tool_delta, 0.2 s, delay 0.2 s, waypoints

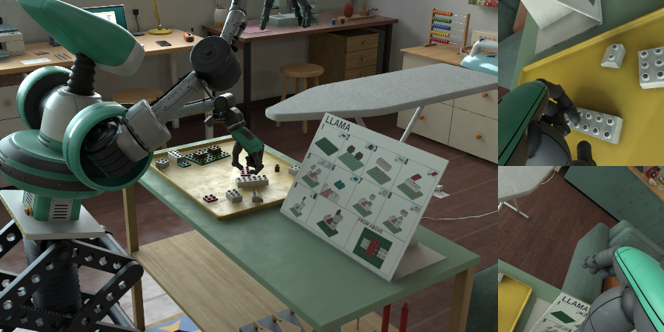R 87 272 1612, -1 100 0, 89 1 47, 96, tips 15 -12 123, 21 106 124, 4 106 125, -13 107 122, -28 104 102. L -8 737 1717, -8 99 7, -84 -11 53, 13, tips 17 -27 106, 17 -67 108, 6 -44 74, -10 -41 66, -21 -39 60. Base. Camera 1536, 0 38 92, 100 0 0

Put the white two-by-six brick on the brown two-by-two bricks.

R499501500 L499491497504499529501t501499500i500500500m500500500r500500499l500500500 B500500501
